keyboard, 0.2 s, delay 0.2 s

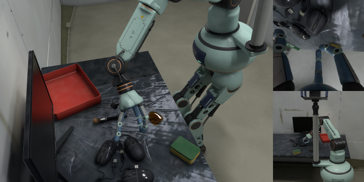R 0 708 565, 34 72 -61, 88 0 48, 63, tips 0 -98 139, 9 5 146, -9 5 146. Camera 1544, -1 67 74, 100 2 0

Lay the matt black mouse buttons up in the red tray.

> d2 f21 s5
